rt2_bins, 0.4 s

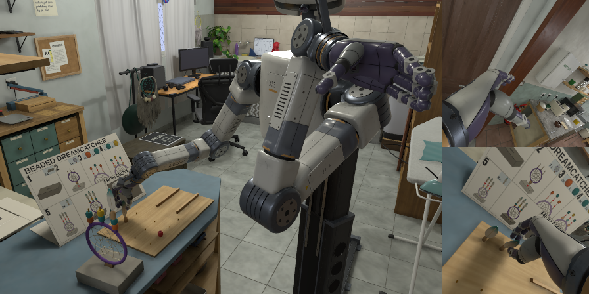R 521 -407 923, 2 -4 -100, 51 -86 5, 21, tips 15 30 124, 24 66 125, 6 66 125, -10 40 65, -21 39 59. L 382 452 1522, 77 56 -30, 55 -83 -13, 96, tips 15 12 123, 21 -106 124, 4 -106 125, -13 -107 122, -28 -104 102. Base. Camera 764 723 1620, -47 -79 -39, -86 51 -1

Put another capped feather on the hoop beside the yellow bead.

0 128 128 94 128 128 128 206 128 129 128 128 128 128 128 127 128 128 128 128 128 128 128 128 128 128 128 128 128 0 128 128 128 128 128 128 128 128 128 128 128 128 128 128 128 128 128 128
